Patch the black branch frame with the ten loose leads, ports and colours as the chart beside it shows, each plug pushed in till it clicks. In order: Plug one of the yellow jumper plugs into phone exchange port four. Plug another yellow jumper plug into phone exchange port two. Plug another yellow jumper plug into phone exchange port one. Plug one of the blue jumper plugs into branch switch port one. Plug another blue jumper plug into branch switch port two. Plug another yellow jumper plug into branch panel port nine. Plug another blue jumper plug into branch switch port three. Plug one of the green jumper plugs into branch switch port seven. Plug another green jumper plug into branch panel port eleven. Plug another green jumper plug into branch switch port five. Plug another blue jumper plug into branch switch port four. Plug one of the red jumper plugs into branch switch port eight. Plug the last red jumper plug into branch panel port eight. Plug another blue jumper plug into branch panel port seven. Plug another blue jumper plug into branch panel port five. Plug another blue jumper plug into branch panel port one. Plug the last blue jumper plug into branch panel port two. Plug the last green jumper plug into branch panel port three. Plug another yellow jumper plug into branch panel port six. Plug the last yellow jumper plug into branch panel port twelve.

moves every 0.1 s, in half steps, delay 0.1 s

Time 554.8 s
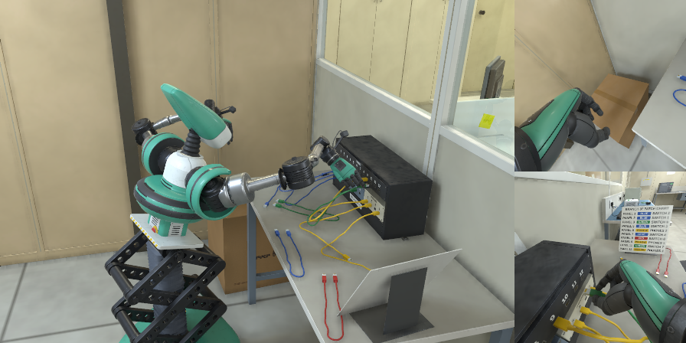C524 R605705678563576513526495404002t515534624i516557625m507545562r490543556l478542551e538666618 L468705796520598494474500403014t515473624i515432626m506457574r490460566l479461559e371687779

Rt502510497i502490496
hold
R500500500
hold
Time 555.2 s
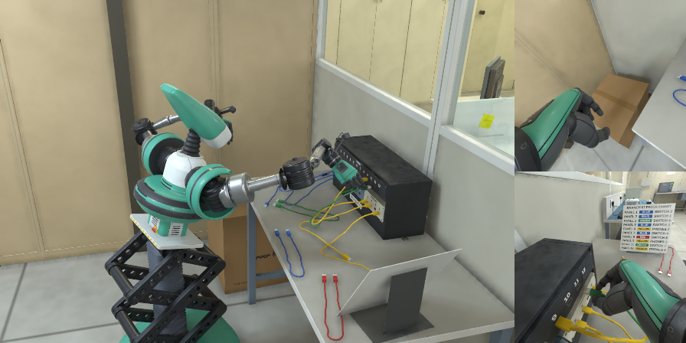C524 R606707679563576513526495404003t516534624i516558625m507545562r490543556l478542551e538667619 L468705796520598494474500403014t515473624i515432626m506457574r490460566l479461559e371687779

hold
hold
hold
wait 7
R501498498500500503500
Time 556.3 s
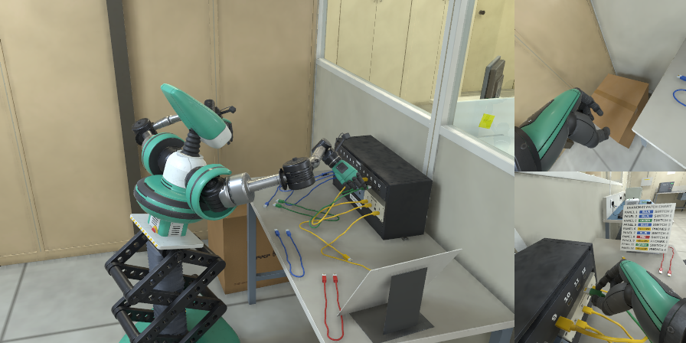C524 R606707679563576513526495404003t516534624i517558625m507545562r490543556l478542551e538667619 L468705796520598494474500403014t515473624i515432626m506457574r490460566l479461559e371687779

R512492501498502513500
R520488502497504522500
R515490503497502518500
Rt501513496i502487496
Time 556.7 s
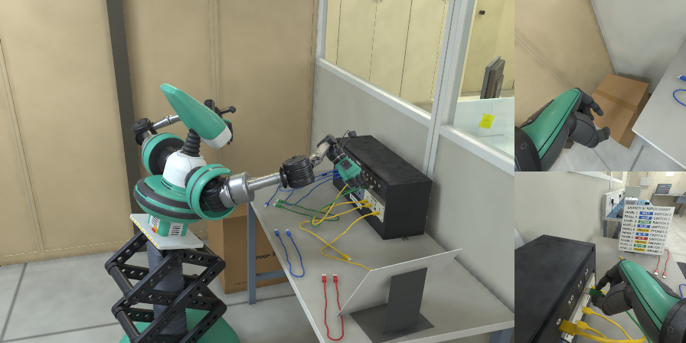C524 R609706679555582511525496403003t516534624i517558625m507545562r490543556l478542551e538667622 L468705796520598494474500403014t515473624i515432626m506457574r490460566l479461559e371687779

Rt500511497i501489497
hold
hold
hold
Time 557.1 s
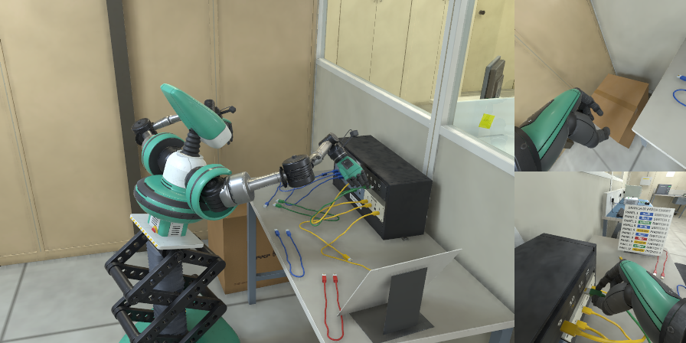C524 R609706679554583511526496403003t515534624i516558626m507545562r490543556l478542551e538666622 L468705796520598494474500403014t515473624i515432626m506457574r490460566l479461559e371687779

hold
hold
R502498501500504500500
R503496502498506499500
R507498505
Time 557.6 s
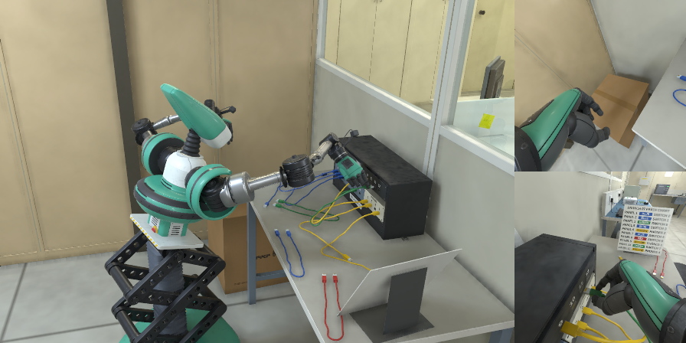C524 R609705679555583510524496403003t515534624i516558626m507545562r490543556l478542551e538667623 L468705796520598494474500403014t515473624i515432626m506457574r490460566l479461559e371687779

R510498503
R510500502
R509500501
R509500501
